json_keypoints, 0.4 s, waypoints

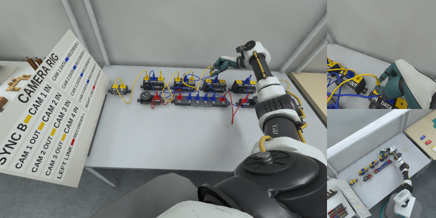R 513 -599 899, 20 56 -81, 94 -34 0, 1, tips 15 34 125, 17 56 126, 6 45 64, -10 43 57, -22 42 52. Base. Head -29 50. Camera 89 -43 1402, 52 -31 -80, -48 -88 3
{"arm": {"points": [488.5, -665.9, 995.9, 503.1, -595.5, 899.2, 522.8, -602.7, 899.2], "thumb": [15.2, 34.4, 124.6], "index": [16.6, 55.9, 126.2], "middle": [6.5, 44.8, 63.5], "ring": [-9.9, 43.2, 56.8], "little": [-21.9, 42.0, 51.6]}, "base": [0.0, 0.0, 0.000], "head": [-0.499, 0.867]}

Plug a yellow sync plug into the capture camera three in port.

{"arm": {"points": [489.3, -665.3, 984.5, 503.6, -595.7, 887.3, 522.3, -602.6, 887.2], "thumb": [16.3, 43.2, 122.2], "index": [17.9, 46.5, 123.0], "middle": [6.5, 44.8, 63.6], "ring": [-10.4, 42.7, 56.7], "little": [-21.4, 41.2, 51.1]}, "base": [-0.2, -0.6, 0.000]}
